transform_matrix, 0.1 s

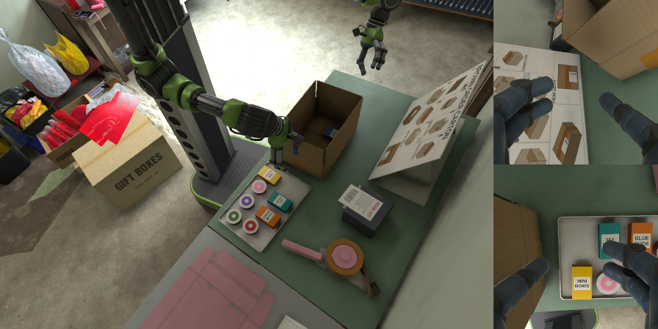R 465 -213 192, 25 -8 -96, -16 -99 4, 51, tips 0 -35 145, 12 34 147, -12 34 146. L 588 239 206, 25 -87 -43, -61 20 -76, 44, tips 0 31 145, 12 -29 146, -12 -30 146. Base. Camera 698 -684 1007, -36 41 -84, 88 44 -16
right matrix: 0.954 -0.160 0.255 0.465 -0.143 -0.986 -0.082 -0.213 0.264 0.041 -0.964 0.192; gripper: 0.051; thumb: 0.000 -0.035 0.145; index: 0.012 0.034 0.147; middle: -0.012 0.034 0.146
left matrix: -0.749 -0.614 0.247 0.588 -0.451 0.201 -0.869 0.239 0.484 -0.763 -0.428 0.206; gripper: 0.044; thumb: 0.000 0.031 0.145; index: 0.012 -0.029 0.146; middle: -0.012 -0.030 0.146
base: 0.000 0.000 0.000

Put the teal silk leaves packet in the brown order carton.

right matrix: 0.948 -0.190 0.257 0.448 -0.183 -0.982 -0.050 -0.257 0.261 0.000 -0.965 0.127; gripper: 0.052; middle: -0.012 0.034 0.147
left matrix: -0.749 -0.615 0.247 0.589 -0.451 0.201 -0.869 0.240 0.485 -0.763 -0.428 0.206; thumb: 0.000 0.032 0.145; index: 0.012 -0.030 0.147
